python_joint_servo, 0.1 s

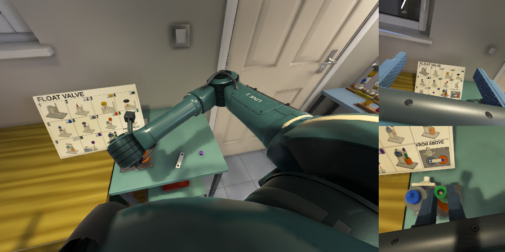R joints 82 17 -101 116 -144 96 108, 457 -22 141, 69 -8 -72, -11 -99 0, 17. L joints 29 66 58 131 -79 90 20, 285 355 565, 92 -39 -7, -39 -92 -1, 110. Torso joints 406. Base. Head -30 45. Camera 99 -41 536, 61 -35 -71, -50 -86 0
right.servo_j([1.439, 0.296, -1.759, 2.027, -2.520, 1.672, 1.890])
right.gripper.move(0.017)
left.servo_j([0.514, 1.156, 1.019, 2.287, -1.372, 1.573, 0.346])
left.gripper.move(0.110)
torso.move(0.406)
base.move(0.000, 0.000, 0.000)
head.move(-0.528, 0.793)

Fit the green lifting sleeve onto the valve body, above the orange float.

right.servo_j([1.412, 0.294, -1.783, 2.012, -2.555, 1.653, 1.900])
right.gripper.move(0.010)
head.move(-0.526, 0.791)
